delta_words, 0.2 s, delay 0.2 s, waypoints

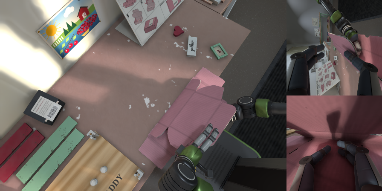R 190 805 200, -94 13 30, 30 -1 95, 15, tips 0 -17 146, 12 15 146, -12 16 146. L 196 637 72, 65 34 68, -24 94 -25, 50, tips 0 34 145, 12 -33 147, -12 -33 147. Base. Camera 826, -3 95 32, 100 3 0

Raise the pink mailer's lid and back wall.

R right 1 down 8 tipnear 1 tipright 1 open 1t500500500i500500500m500500501 L right 1 down 3 near 2 tipaway 2 ccw 1 tipright 2 open 1t500500500i500500500m500500500 B500501500
